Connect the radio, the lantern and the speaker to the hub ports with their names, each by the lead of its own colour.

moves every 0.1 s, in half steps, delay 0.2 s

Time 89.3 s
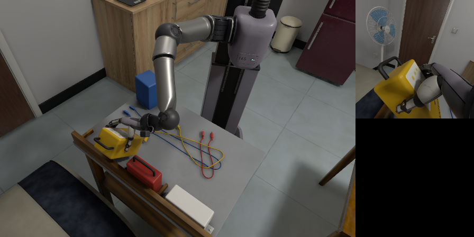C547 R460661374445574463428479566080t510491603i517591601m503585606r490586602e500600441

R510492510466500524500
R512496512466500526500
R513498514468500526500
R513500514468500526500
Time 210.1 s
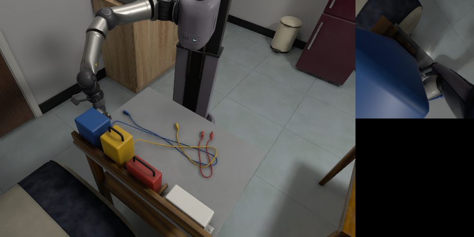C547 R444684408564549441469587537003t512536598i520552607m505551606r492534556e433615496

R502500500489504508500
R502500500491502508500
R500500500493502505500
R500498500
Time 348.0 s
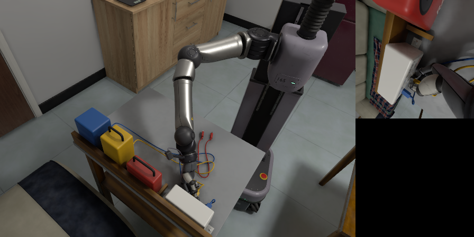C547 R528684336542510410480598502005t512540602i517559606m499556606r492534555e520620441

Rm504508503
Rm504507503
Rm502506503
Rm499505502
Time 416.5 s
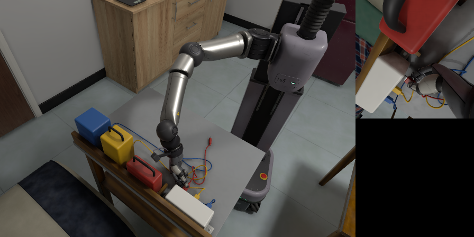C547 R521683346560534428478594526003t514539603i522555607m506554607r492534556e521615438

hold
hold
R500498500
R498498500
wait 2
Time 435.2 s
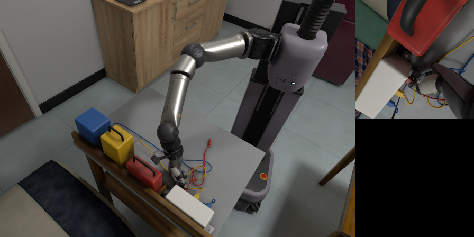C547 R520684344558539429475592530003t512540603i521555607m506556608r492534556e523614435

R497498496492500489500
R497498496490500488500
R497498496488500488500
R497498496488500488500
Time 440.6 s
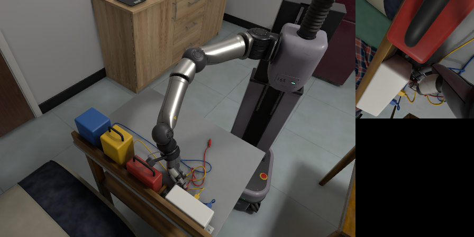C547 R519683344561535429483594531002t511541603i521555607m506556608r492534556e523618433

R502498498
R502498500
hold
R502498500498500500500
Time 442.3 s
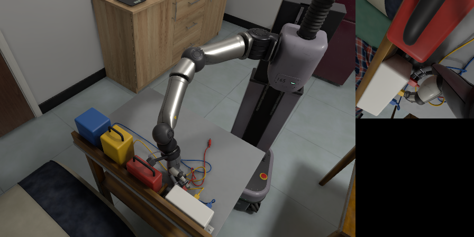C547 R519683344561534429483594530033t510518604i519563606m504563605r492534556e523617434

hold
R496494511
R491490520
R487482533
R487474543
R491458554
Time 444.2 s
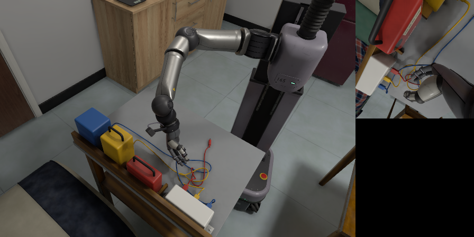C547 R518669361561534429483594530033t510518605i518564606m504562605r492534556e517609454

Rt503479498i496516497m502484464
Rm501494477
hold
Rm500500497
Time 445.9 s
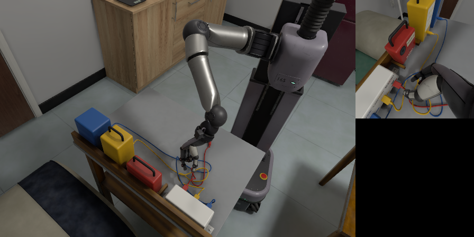C547 R522673356499570428428549549013t513521605i513556606m505537563r492534556e523596440

R521514478519518564500t500510498i501491497m500500499
R515520479517514550500t502520493i503482492m500500497r500500498
R507522481512510532500t499499501i499504501m500500501r500500501
R502520486507506519500i498511504m500500501
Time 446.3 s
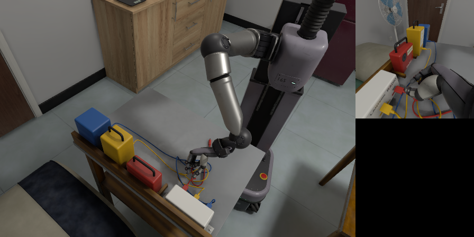C547 R524675352462569439422512562001t513529603i514547603m505537562r492534555e537595418

R499514492i497511503m500500502
R500508498t500496501i498504501
Ri499501500
hold
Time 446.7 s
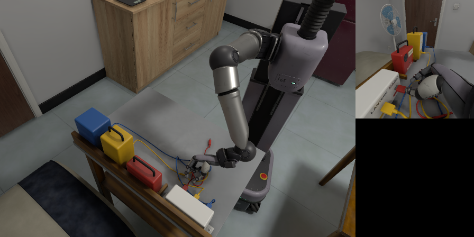C547 R524678350452567443424500565006t512526605i514553605m505536562r492534556e544601410

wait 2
R500508498
R500516498
R499526496
R501526496500502498500
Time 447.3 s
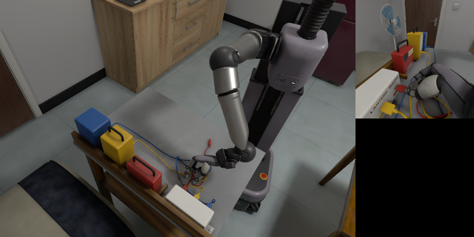C547 R524679350452567443424500565007t512525605i513554605m505536563r492534556e544601410

R500524498
R502518498
R500510498
hold
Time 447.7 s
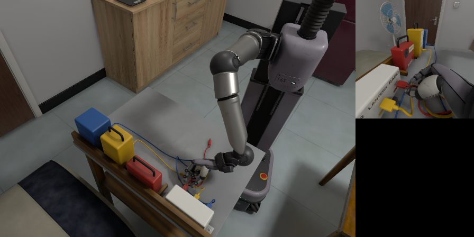C547 R524683349452567444424500565007t512525605i513554605m505536563r492534556e545605408

R500500498
hold
hold
hold
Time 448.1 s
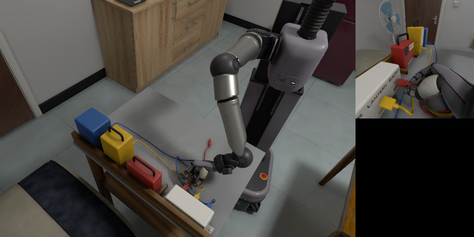C547 R523685349452567444424501565007t512525605i513554605m505536563r492534556e545606408

R502498502
hold
R502498502500496502500
R500498502500492502500
R500498502500490500500
R498498502500490500500
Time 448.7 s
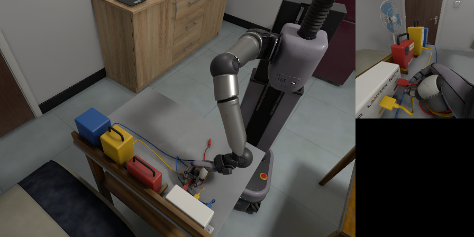C547 R523685348452567443424500565007t512525605i513554605m505536563r492534556e545606408

hold
hold
hold
Rt500506500i500496500
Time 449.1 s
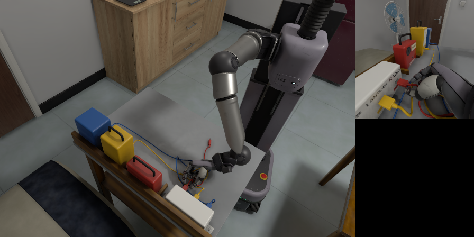C547 R523685349455567441421500561007t512525605i513554605m505536563r492534556e544605409

Rt500507500i500495500
Ri500494500
Rt501505498i501495498m500500499r500500499
Rt500501500i500498500m500500499
Ri500499500m500501500
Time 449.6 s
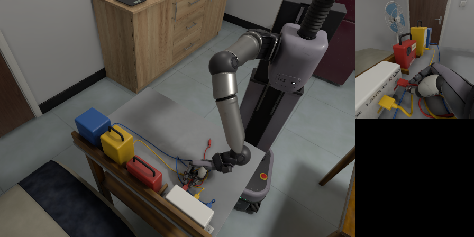C547 R523685349455567441420500561000t512531605i513549606m505536563r492534556e544605409

Rt500505499i500496499m501500500
Rt501513496i502488496m500500498r500500498
Rm500500497
Rt501509497i502492497r500500498
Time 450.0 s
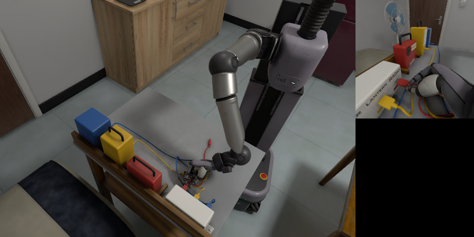C547 R523685349455567441420500561000t513532605i513547605m506537562r492534555e544605409

Rt501507498i501494498m500500497r500500498
Rt501506498i501495498r500500498
Rt500504499i500496499m500500497r500500498
Ri500497499m500500499
Rt500503499m500500501r500500501
R502498500i500497499m500500502
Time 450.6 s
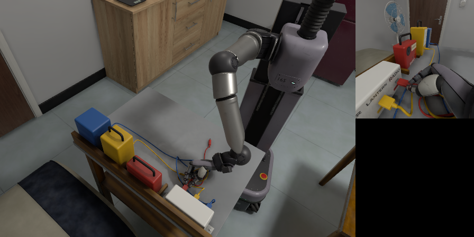C547 R523685349455567441420500561000t512532605i514547606m505537557r492534551e544605409

R504498499500502500500t500502499i500498499m500500502r500500502
R504498497500504500500m500500502
R503498495498506500500r500500501
R501498496498508498500i500498500m500500502r500500501
R501498496495508497500t501504499i501496499m500500501
R499498494495508495500t501505499i501494499m500500499r500500499
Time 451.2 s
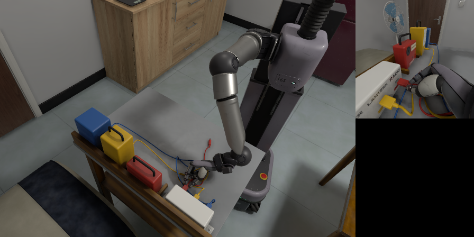C547 R523685348454567442422500562000t512532605i513548605m505537560r492534553e545605408

R499498492495506495500t501504499i501495499
R497498492498506498500i500496499
R496498490502504502500t502503500
R496498490505504505500t502502500i501497499r500500501
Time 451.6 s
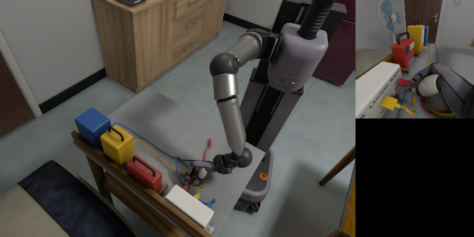C547 R523685348453567442425504566000t511533604i513548606m505537559r492534553e545606408

R496498489505502507500m500500501
R496498489505502507500
Rr500500501
Rm500500501
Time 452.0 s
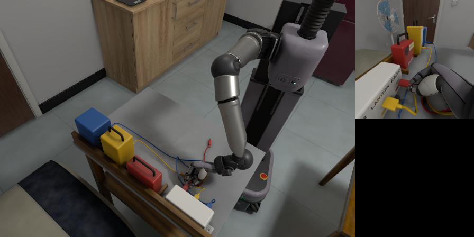C547 R523685347451567445426501568000t510534604i513549606m506537559r492534553e546607407

hold
hold
R494498491496500499500
R494498491493500495500
R492498489492498491500
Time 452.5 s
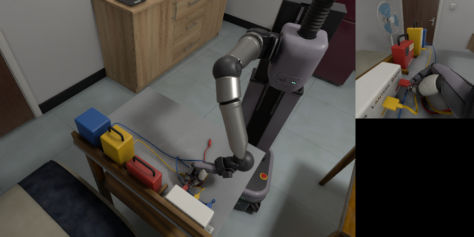C547 R523685347449568447427499568000t510534604i513549606m506537561r492534554e547608406

R492498489492498491500
R492498487495498497500
R494498487500500502500m500500501
R496498487503500508500r500500501
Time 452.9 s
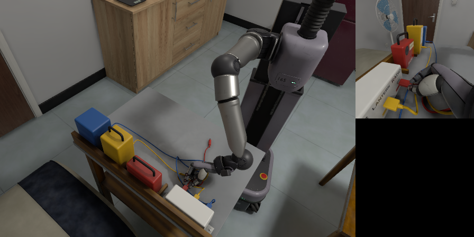C547 R523685347452568444427504568000t510534604i513549606m506537561r492534554e545607407

R495500485506500509500
R493500485503498506500
R491500485498498500500
R491498485493498495500
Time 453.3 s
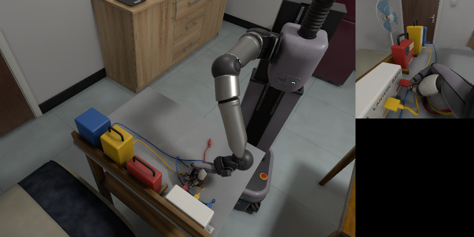C547 R523685347451568446427502568000t509535604i513550606m506537561r492534555e546607407

R492500491493500493500
R494498491
hold
hold
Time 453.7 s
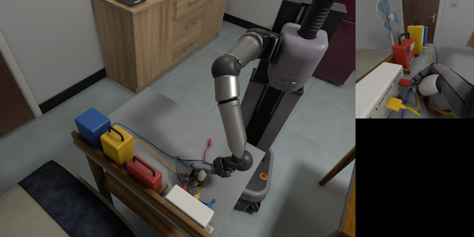C547 R522685346452568444427504568000t510534604i513550606m506537561r492534555e546607407

R494500491500498502500
R494500489501498504500
R494500491503498506500
R497500492
R499500496
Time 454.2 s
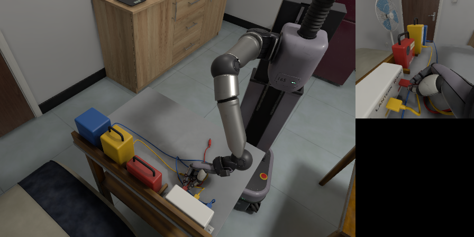C547 R522685346452568444427504568000t510534604i513549606m506537561r492534555e546607407

R500500500
R502500502
R505500503
R505498503
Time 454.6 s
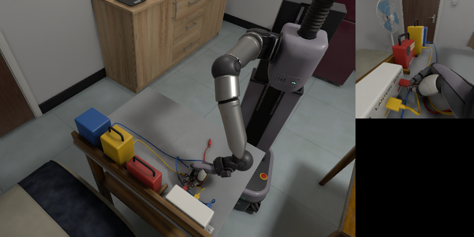C547 R523685346451568445427502568000t510534604i513549606m506537561r492534555e546607407

R505498505i500496499
hold
hold
hold
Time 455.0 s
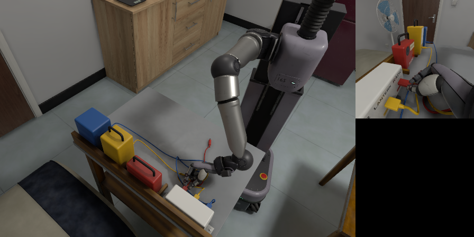C547 R523685347451567445426503568000t512533605i514549606m506537561r492534555e546607407

hold
Rt500499500i500499500
Rt500494500i500503500
Rt500491500i499506499m500500501
Rr500500501
hold
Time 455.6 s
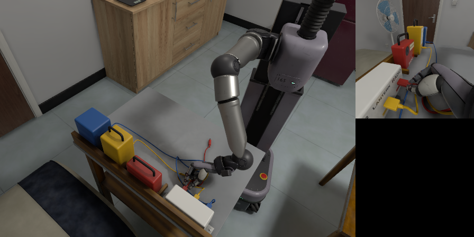C547 R523685347451568445426502568000t512531605i513550606m506537561r492534555e546607407

Ri500502500
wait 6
R503490504
R505482505
R510468510
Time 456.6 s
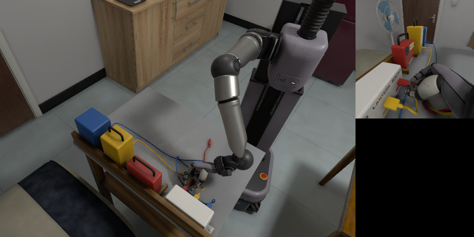C547 R523685347451568445426502568009t512524605i513555605m506537562r492534556e546607407

R515456518
R521444527
R524436532
R526438532
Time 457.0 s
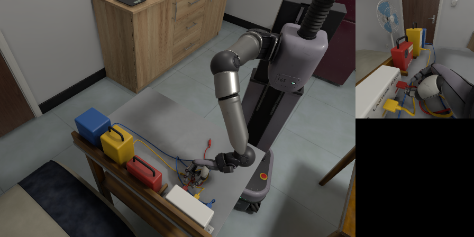C547 R524681348451568445426503568009t512524605i513555605m506537562r492534556e545603408

R524446530
R516464522
hold
hold
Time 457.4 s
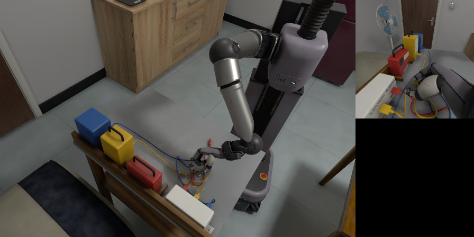C547 R528671354451567444426503568009t512524605i513555605m506537562r492534556e543595412

R502498500
hold
hold
hold
Rt500496500i499505501
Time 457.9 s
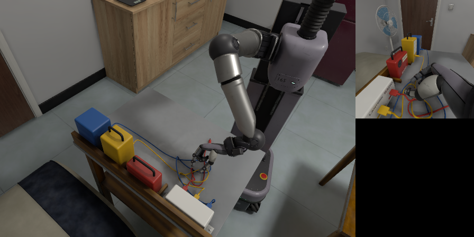C547 R529669355451568445426502568009t512524605i513555605m506537562r492534556e543593413

Rt500486502i499516502
Rt500475500i500526500
Rt501472498i501527497
Rt501479497
hold
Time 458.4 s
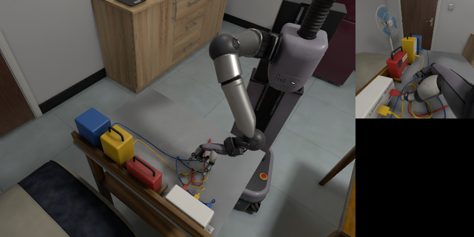C547 R529669355451568445426502568038t512506606i512576607m506537562r492534556e543593413

Ri500503499
hold
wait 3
R500504512495514493500t500507501i500490499
R500510524489530486500t500510498i500483490
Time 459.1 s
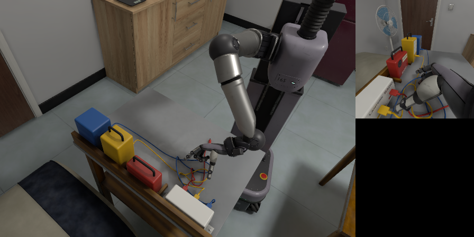C547 R529669355451568445426502568060t513490603i513589604m506537562r492534556e543593413

R499512541484548476500t499513492i500484487
R500510549481558471500t499512488i500489490
R503502554480566469500t500511489i501490496
R506494556480570469500t501511493i501490499
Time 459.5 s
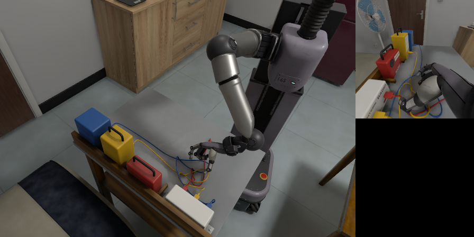C547 R528670359448569449440513579037t513503599i513570593m506537562r492534556e541594414

R510488555483572471500t501510497i501495500
R512486555485572472500t501506499i501496500e466510536
R516488556489574473500i500498500e469512534
R520492555492576475500
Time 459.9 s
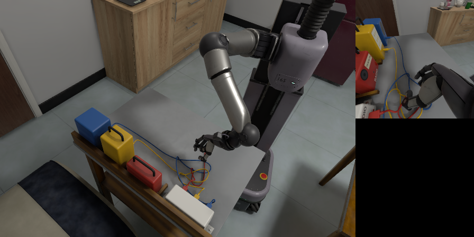C547 R529670369443574464480531593020t514516591i514560592m506537562r492534556e536595419

R523494553494576477500t500501500
R525496548496578478500i500498500
R526496546501578480500t500506498i501492497m500500498r500500498
R528498544502578479500t500502499i500498499m499500500r500499500
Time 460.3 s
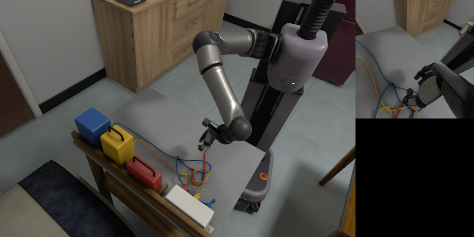C547 R532669379443581485526535590016t514518591i514558592m506537562r492534556e531597425

R530500542505578481500t500501501i500503501
R531502537507578483500t500499501m500500501r500500501
R532510533511576482500
R531518529515576481500
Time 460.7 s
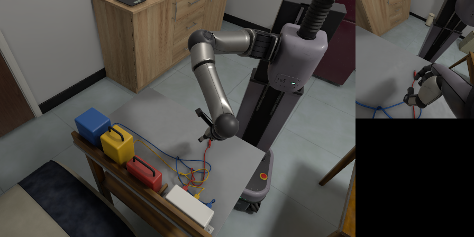C547 R537669387452587511567529568013t514521590i515557591m505537562r492533555e527599430

R529530525517576481500
R526538522519576480500
R523544518521574480500
R521546515521570480500
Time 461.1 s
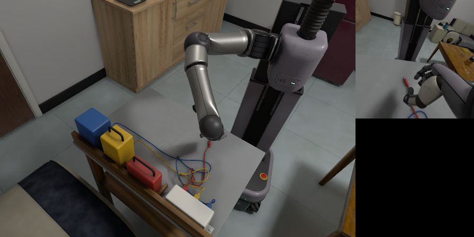C547 R542673393472589536593516534014t514521590i515558592m505537562r492534556e524603433

R516548511519560482500
R512548508516548485500
R507542505510530490500
R505534503507516495500
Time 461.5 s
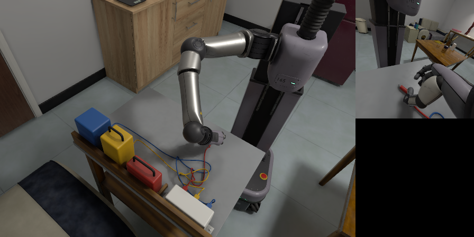C547 R546681396499585552600503496014t514521590i515558592m505537562r492534556e522609436

R502520502
hold
R502502500
hold
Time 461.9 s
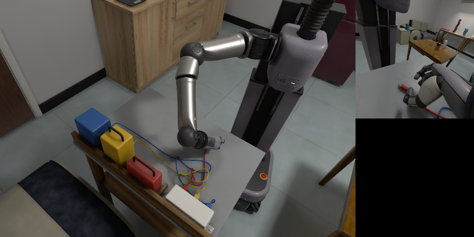C547 R547686396508583556599500486014t514521590i515558592m505537562r492534556e522614436

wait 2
R504508510498500500500
R503518516
R503530520
R503536516500502500500
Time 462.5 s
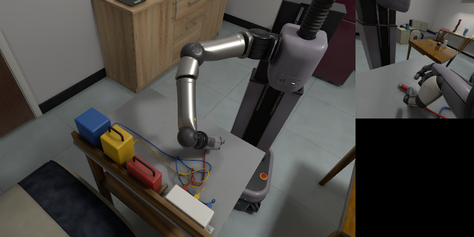C547 R547687397508583555599500486014t514521590i515558592m505537562r492534556e522614436

R504536510
R503530504
R502520502
hold
